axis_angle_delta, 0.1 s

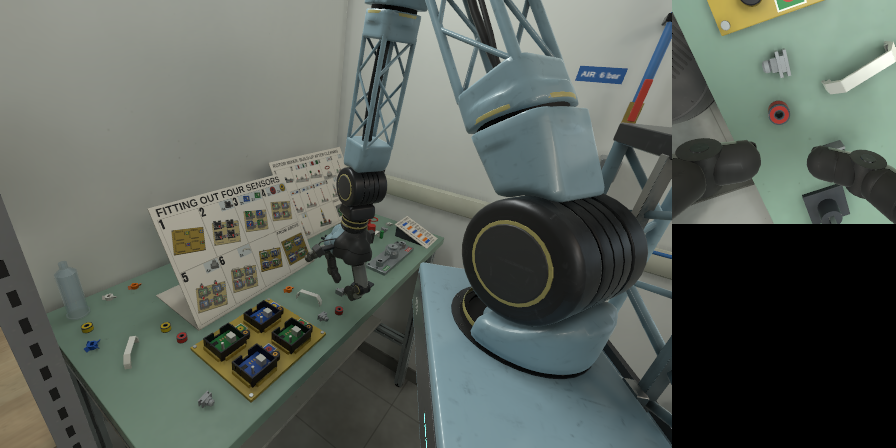R 314 -318 86, 7 -7 -100, 68 -73 10, 29, tips 0 -27 158, 30 124 157, 0 25 160, -30 125 157. Base. Camera 250 362 584, 12 -89 -43, -98 -17 8

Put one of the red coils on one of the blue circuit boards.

position: 0.1 -0.2 -3.2; rotation: -0.10 0.99 0.02 0.4; gripper: 3.1; thumb: 0.0 -0.1 0.0; middle: 0.0 0.1 0.0
base: 0.0 0.0 0.0
